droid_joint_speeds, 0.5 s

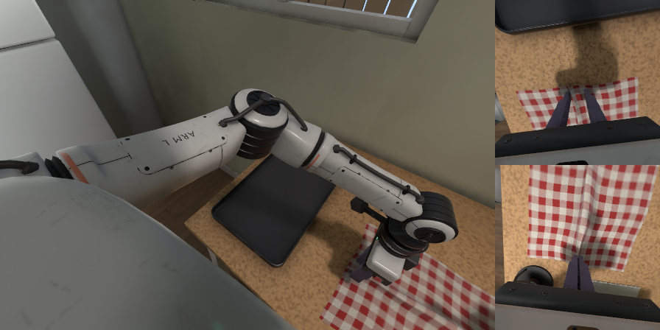R joints 98 68 -121 109 -95 66 -44, 401 -356 820, 0 0 -100, 100 -8 0, 2. L joints 83 -6 -108 72 88 -71 -14, 422 -89 793, 0 0 -100, 100 -8 0, 34. Torso joints 369. Base. Camera 134 46 1337, 56 39 -73, 58 -82 0

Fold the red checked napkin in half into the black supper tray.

[0.00, 0.00, 0.00, 0.00, 0.00, 0.00, 0.00, 0.97, 0.01, 0.03, 0.00, 0.04, -0.01, 0.01, 0.02, 0.88, 0.000, 0.000, 0.000, 0.000]
